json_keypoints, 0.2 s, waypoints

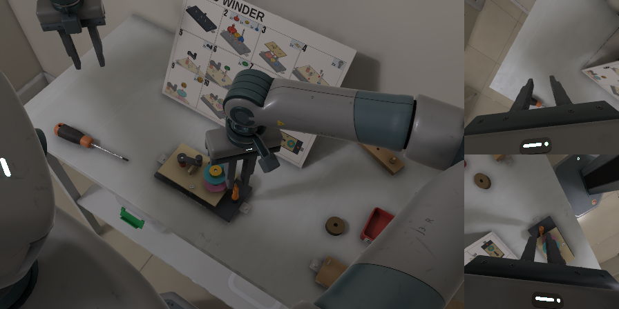R 435 -6 106, -3 3 -100, -76 65 4, 22. L 498 456 128, -1 0 -100, 70 -71 -1, 44. Base. Camera 79 -203 850, 46 27 -85, 55 -84 3
{"right": {"points": [438.2, -10.1, 226.3, 450.8, -19.7, 105.6, 419.2, 7.4, 107.3]}, "left": {"points": [498.8, 456.1, 248.0, 520.6, 433.5, 127.9, 475.6, 479.3, 128.2]}, "base": [0.0, 0.0, 0.000]}

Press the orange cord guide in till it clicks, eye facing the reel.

{"right": {"points": [434.8, -6.8, 224.6, 449.9, -21.4, 104.6, 420.0, 7.6, 104.6]}, "left": {"points": [498.9, 455.6, 249.0, 520.9, 433.0, 128.8, 475.9, 478.8, 129.1]}}
